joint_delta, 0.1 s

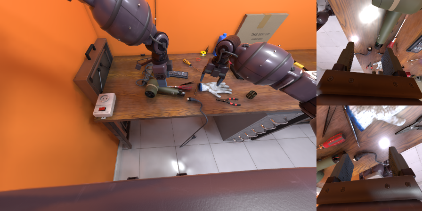R joints 56 60 -34 99 -111 97 68, 653 -312 123, 0 0 -100, -46 -89 0, 76. L joints 130 28 -125 89 -45 39 131, 633 -60 157, -6 -20 -98, 96 -28 0, 60. Torso joints 168. Camera 236 -5 511, 57 -4 -82, -6 -100 0

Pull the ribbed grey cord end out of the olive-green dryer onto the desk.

R485542527525533509490518
